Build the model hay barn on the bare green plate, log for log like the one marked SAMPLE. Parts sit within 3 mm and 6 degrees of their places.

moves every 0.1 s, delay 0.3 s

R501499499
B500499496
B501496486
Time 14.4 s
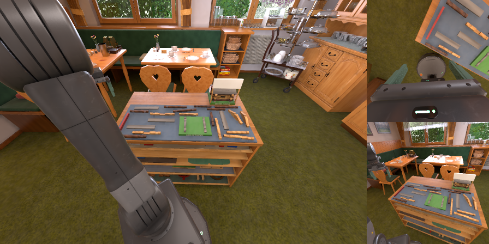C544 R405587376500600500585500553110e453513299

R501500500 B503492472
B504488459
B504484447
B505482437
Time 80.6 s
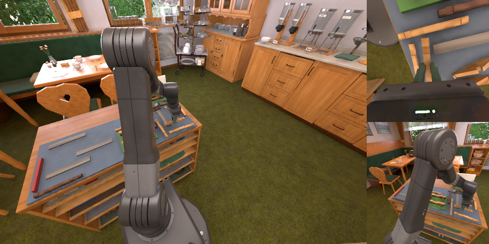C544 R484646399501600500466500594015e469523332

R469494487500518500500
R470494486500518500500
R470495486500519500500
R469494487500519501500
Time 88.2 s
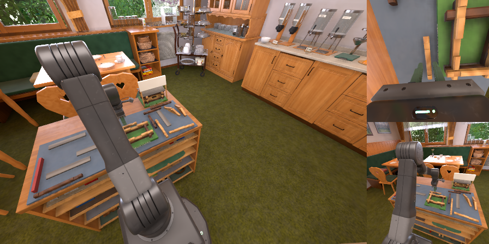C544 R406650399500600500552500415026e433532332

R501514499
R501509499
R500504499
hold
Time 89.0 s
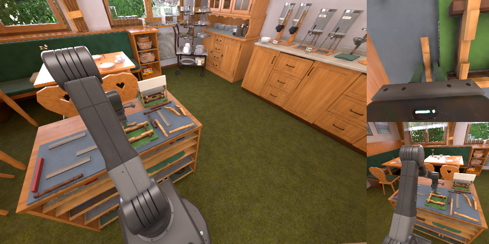C544 R406658399500600500551500414026e430536336

R500499499
hold
hold
hold
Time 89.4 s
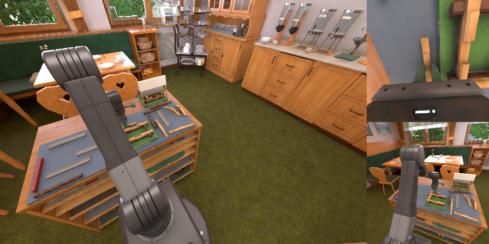C544 R406658399500600500551500414015e431536336

hold
R500488499
R501474499
R506462498500498500500
R511459497500495500500
R513468496500489500500
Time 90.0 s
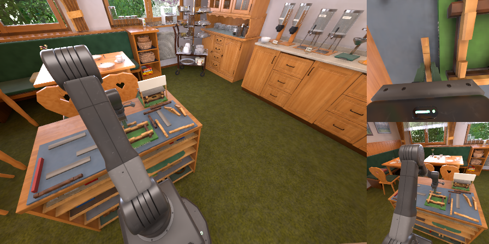C544 R406653399500600500551500414015e432533333

R514482495500484500500
R515491495500482500500
R515494496500481500500
R515495495500481499500
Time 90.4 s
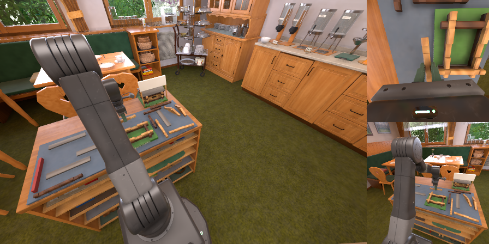C544 R411640397500600500564500423015e438527327

R515496495500481499500
R515496495500481500500
R515497495500481500500
R515497495500482500500
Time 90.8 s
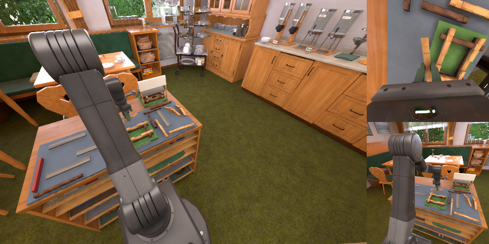C544 R417638396500600500583500444015e442524325

R515498495500482500500
R515498495500481500500
R515499495500481500500
R516499495500481499500
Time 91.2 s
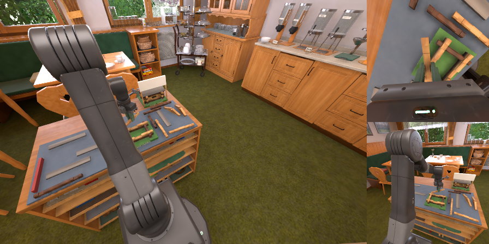C544 R424637394500600500595500469015e445522323

R516499495500481499500
R515499494500481500500
R515499495500482500500
R516500495500482500500
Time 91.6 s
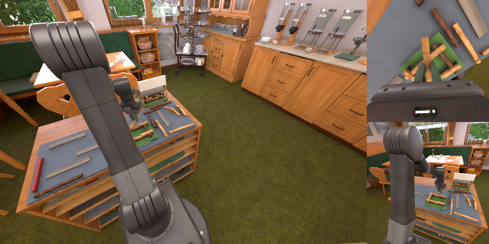C544 R430637392500600500600500497015e448521321

R516502495500481500500
R515502495500481500500
R515503495500482500500
R514507495500483500500
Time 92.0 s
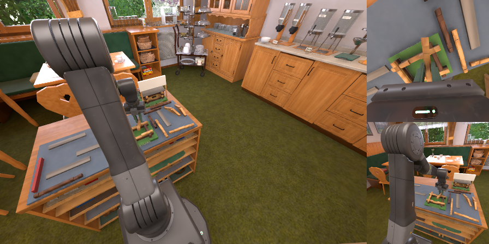C544 R437637390500600500597500525015e451520320

R513511495500485500500
R509514496500491499500
R504514498
R501509499500499500500
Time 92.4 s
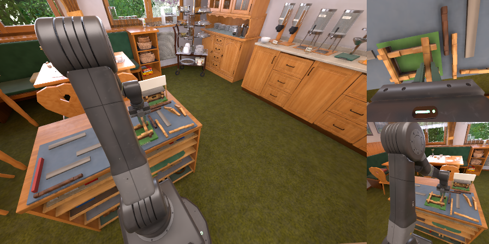C544 R443641388500600500587500548015e453519321

hold
hold
hold
hold
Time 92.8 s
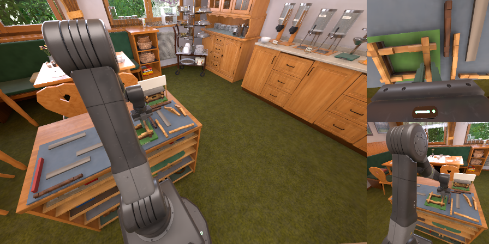C544 R444645388500600500586500551015e453521323

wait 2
R501501499
R501502499
R500504499
R500505499
R500505499
R500503499
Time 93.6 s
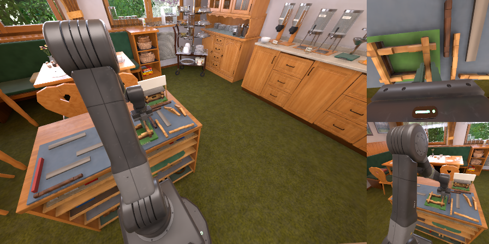C544 R444645388500600500586500551015e452521324

R500501499
hold
hold
R500501499500500500511
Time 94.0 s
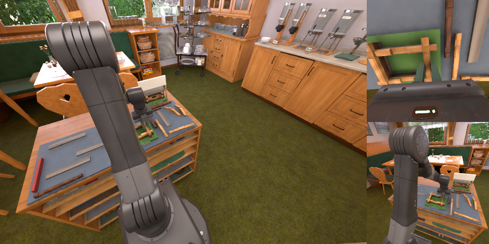C544 R444647388500600500586500551015e452522324

hold
hold
hold
hold
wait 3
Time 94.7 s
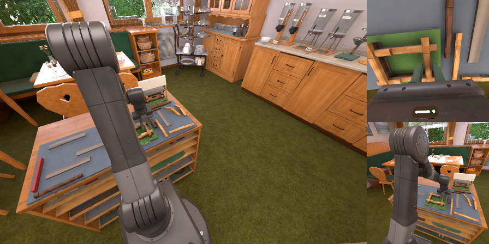C544 R444648388500600500586500551026e452522325

R500490499
R503481500
R515478505
R528483509
R537494512
R539506514
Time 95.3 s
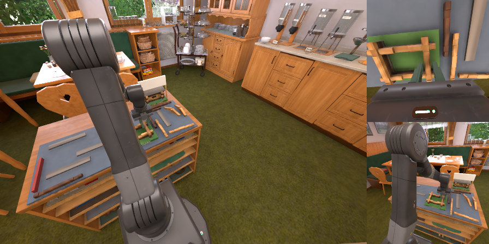C544 R446642389500600500586500551026e455520322

R534515512
R525518508
R514516504
R505512501
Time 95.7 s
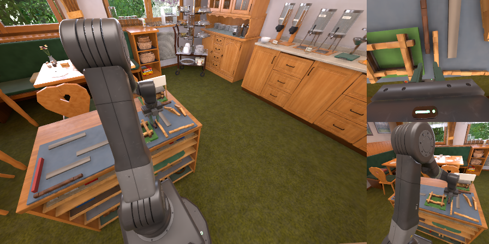C544 R462643394500600500586500551026e460521326

R501507499
hold
hold
hold
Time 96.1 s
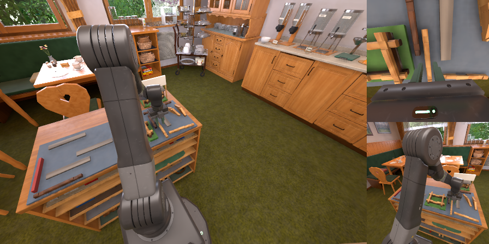C544 R465649396500600500586500551026e461524331

R500506499
R500513498501499500500
R500517498
R500517499
R500514499
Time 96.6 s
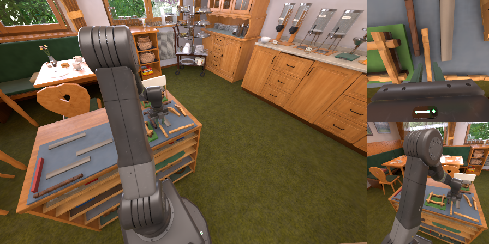C544 R465652395500600500586500552026e461525333

R500509499
R500504499
hold
hold
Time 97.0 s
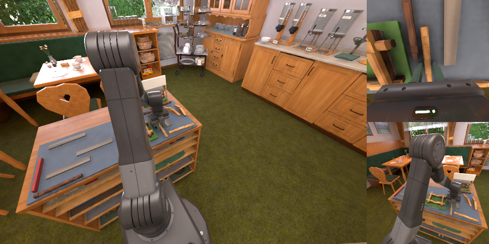C544 R465658395500600500585500552026e460527337

R500499499500500500483
hold
hold
hold
hold
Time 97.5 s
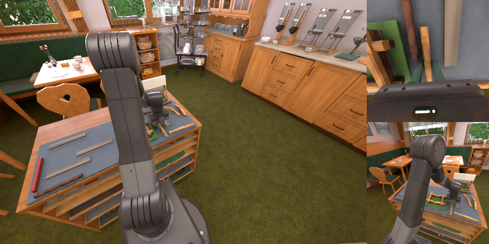C544 R465658395500600500585500552017e460527337

hold
R500487499
R500474498
R495462498500498500500
R490458498500495500500
R486467497500489500500
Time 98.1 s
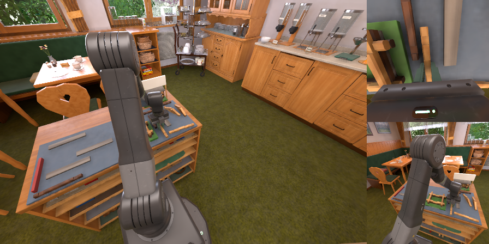C544 R465655395500600500585500552015e460525333

R485481496500484500500
R485490497500481500500
R485492497500481500500
R484493497500481501500
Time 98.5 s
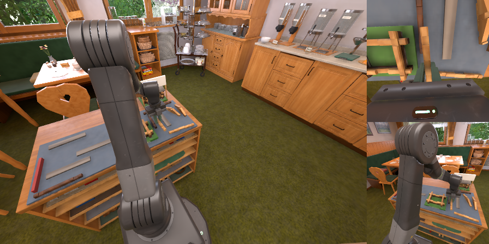C544 R461640395500600501579500562015e460520324

R484495497500481501500
R484496497500482500500
R484496497500482500500
R484497496500481500500
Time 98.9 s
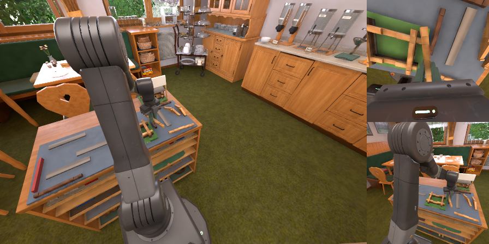C544 R454637394499600500558500581015e458519322

R484498496500481500500
R483498496500481500500
R483497497500481500500
R484497497500482500500
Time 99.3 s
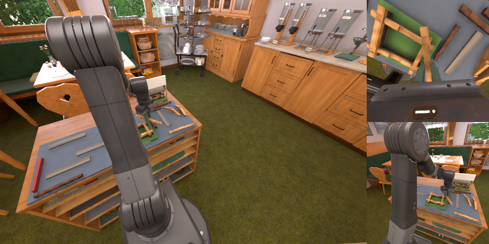C544 R447636393500600500533500594015e455519321

R484498497500482501500
R483499497500481501500
R484499497500481500500
R484499496500481500500
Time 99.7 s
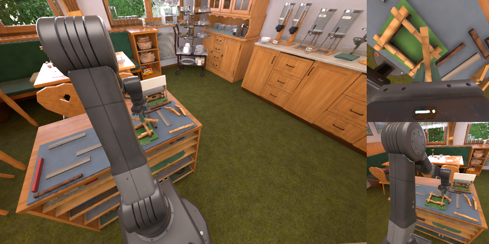C544 R440635392500600500506500600015e453519320

R484500496500481500500
R484501497500482500500
R484503497500482500500
R484507497500483500500
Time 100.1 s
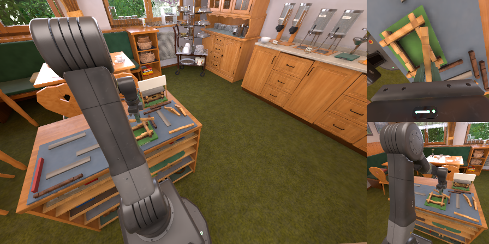C544 R433635390499600500478500597015e450520320

R485510497501485501500
R490513497501491501500
R496514498
R499509499
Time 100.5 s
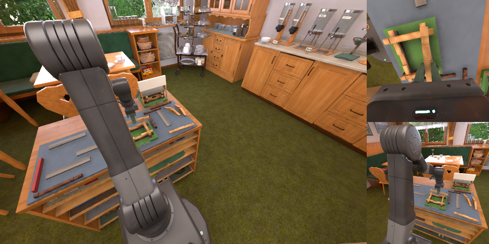C544 R426638390500600500453500588015e446521321

R500503499500500500500
R501499499
hold
hold
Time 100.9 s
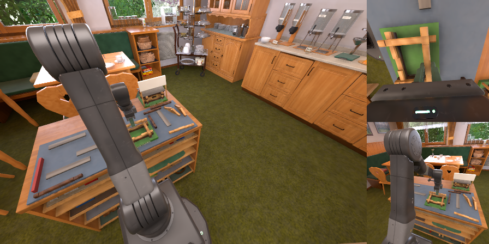C544 R424643389499600500449499586015e445522322

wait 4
R500501499
R500503499500500499500
R500504499
R500505499
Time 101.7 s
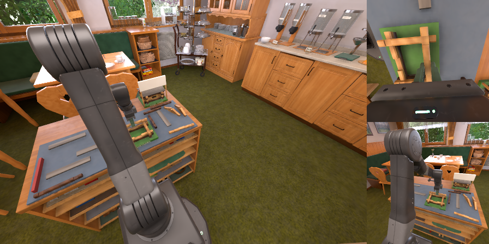C544 R424643389499600500448500586015e445522323

R501505499
R501503499
R500501499
R500500499500500500500
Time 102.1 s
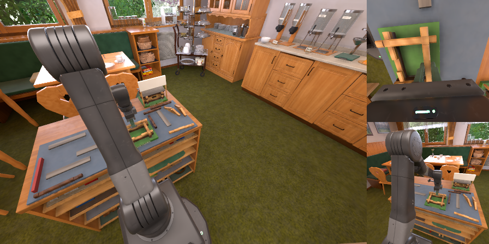C544 R424645389500600500448500586015e444523324

hold
hold
R501500499500500500511
hold
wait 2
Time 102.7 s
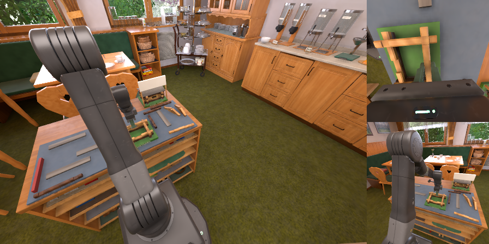C544 R424645389500600500448500586015e444523324

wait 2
R500488500
R503476500
R518470500
R535472501500501500500
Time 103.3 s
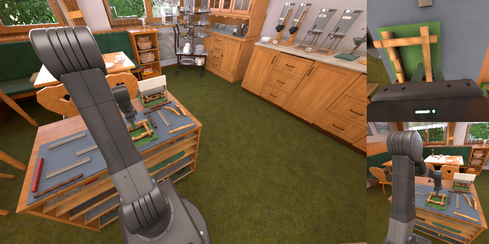C544 R424645389500600499448501586026e444523323

R547482503500502500500
R552494503500502500500
R554502504500502500500
R555504504500503499500
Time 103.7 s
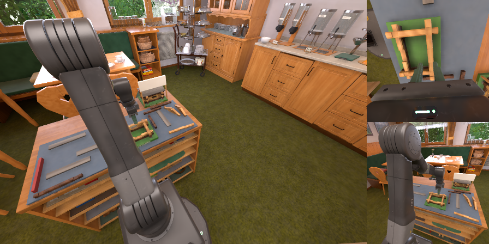C544 R434633390500600500449500586026e453518318

R555505503500503499500
R555505503
R555505503500502500500
R554506503500503500500
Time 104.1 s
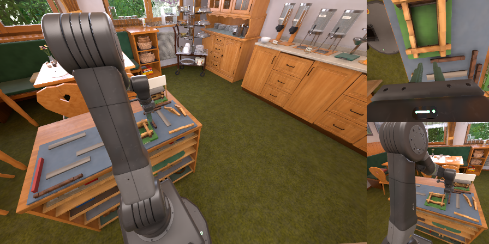C544 R457634392500600499453500588026e461518320

R553508504501502499500
R552511503501502499500
R545517502500502499500
R535522502
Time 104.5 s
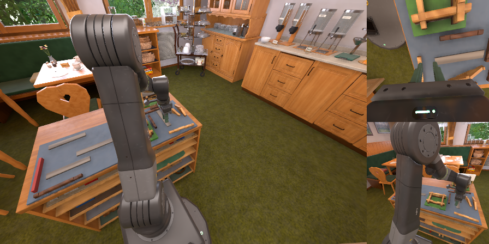C544 R481637393499600499456500590026e470519324

R520522501
R507517500
R501509499
hold
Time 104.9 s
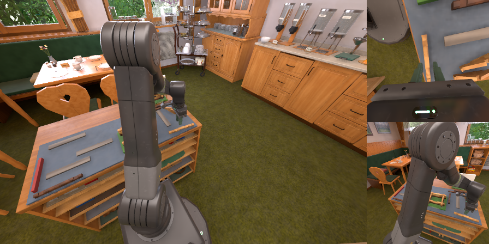C544 R498645394500600499457500590026e476523331

hold
hold
R499499499
hold
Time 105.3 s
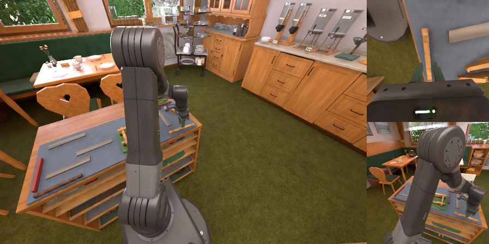C544 R499649394500600500457500590026e476524333

R498499498
hold
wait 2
R500506499
R499513499500501500500
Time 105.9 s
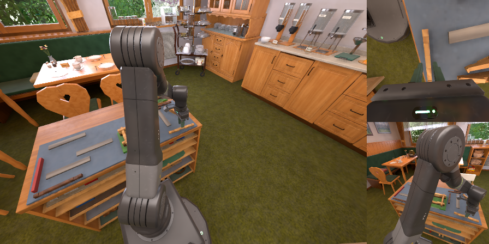C544 R499649394500600500457500590026e476524333

R499517499
R499517499
R500514499501500500500
R500509499
R500504499
